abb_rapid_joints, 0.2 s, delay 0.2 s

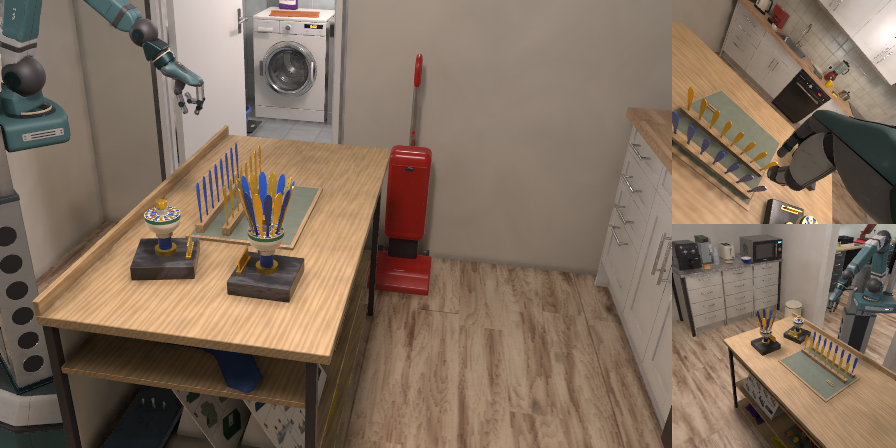R joints 48 7 122 15 0, 399 -353 347, 0 0 -100, 67 -74 0, 8, tips 15 30 124, 15 63 126, 6 44 74. Torso joints 730. Base. Camera -401 -1989 882, 57 69 -45, 78 -62 3
MoveAbsJ [47.9,6.6,121.8,14.8,0.0], vmax, fine, tool0;
g_MoveTo 8.5;
Set_thumb [15.1,29.7,124.2];
Set_index [15.3,62.9,125.6];
Set_middle [6.1,43.6,74.3];
Set_torso [730.3];
Set_base [0.0,0.0,0.0];

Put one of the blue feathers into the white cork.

MoveAbsJ [50.7,12.9,121.9,8.5,-2.7], vmax, fine, tool0;
g_MoveTo 8.4;
Set_thumb [15.0,29.7,125.0];
Set_index [15.1,63.3,125.6];
Set_middle [6.0,43.5,74.7];
